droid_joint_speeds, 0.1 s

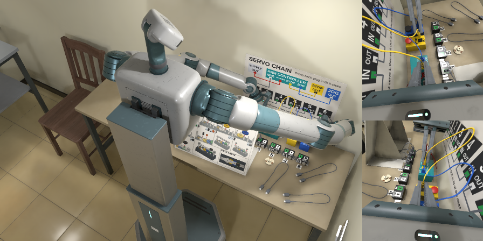R joints 46 53 -77 44 141 -77 -125, 553 -448 97, 1 79 -61, 100 0 1, 11. L joints 60 -10 -99 58 79 -40 -24, 553 -308 96, 1 -56 -83, -100 0 -1, 10. Torso joints 926. Base. Camera -666 -628 1528, 52 40 -75, 53 -84 -8

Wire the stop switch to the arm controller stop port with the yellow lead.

[-0.02, -0.04, 0.01, -0.05, -0.04, 0.04, -0.04, 1.00, -0.05, -0.02, 0.00, -0.08, 0.02, 0.02, -0.08, 1.00, 0.000, 0.000, 0.000, 0.00]
